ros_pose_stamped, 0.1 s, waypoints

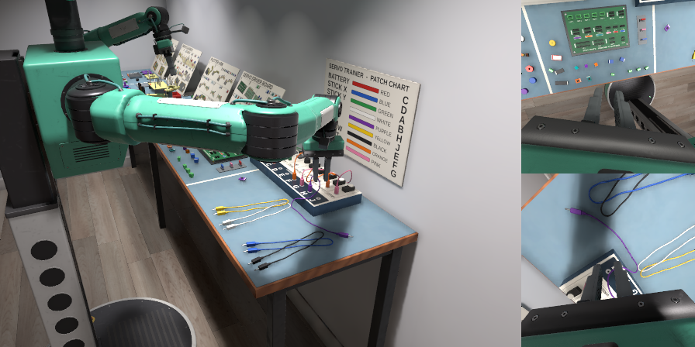R 637 -312 151, 1 0 -100, -91 41 -1, 19. L 410 396 344, 13 -21 -97, -33 -93 16, 19. Base. Camera 27 -1152 669, 40 80 -44, 90 -44 0
right_pose: {position: {x: 0.6375, y: -0.3121, z: 0.1510}, orientation: {x: -0.545, y: 0.838, z: -0.001, w: 0.005}}
right_gripper: {position: 0.0189}
left_pose: {position: {x: 0.4100, y: 0.3957, z: 0.3437}, orientation: {x: 0.979, y: -0.160, z: 0.084, w: 0.093}}
left_gripper: {position: 0.0189}
base: {forward: 0.0000, left: 0.0000, turn_left: 0.000}

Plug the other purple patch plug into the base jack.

right_pose: {position: {x: 0.6333, y: -0.3359, z: 0.1397}, orientation: {x: -0.312, y: 0.944, z: 0.033, w: 0.102}}
left_pose: {position: {x: 0.4105, y: 0.3959, z: 0.3435}, orientation: {x: 0.979, y: -0.160, z: 0.086, w: 0.091}}
base: {forward: 0.0001, left: 0.0002, turn_left: 0.001}
